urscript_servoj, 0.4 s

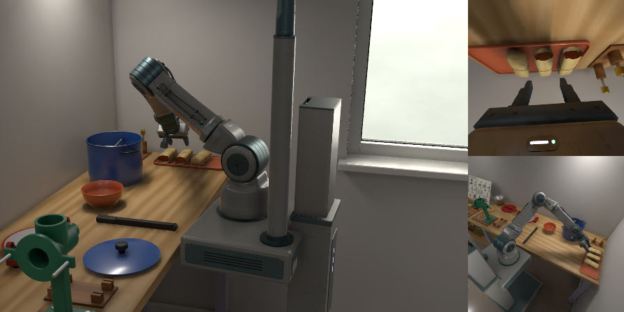R joints 4 54 -53 99 32 8 22, 491 -498 952, 10 -72 -69, 99 15 -1, 56. Torso joints 538. Base. Camera -390 1454 1590, 30 -90 -31, -95 -32 1
servoj([0.0666, 0.9476, -0.9174, 1.7360, 0.5641, 0.1460, 0.3790])
rq_move(125)
set_torso([0.538])
set_base([0.000, 0.000, 0.0000])

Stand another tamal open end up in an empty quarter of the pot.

servoj([0.0886, 1.0373, -0.9216, 1.6876, 0.6018, 0.1283, 0.4294])
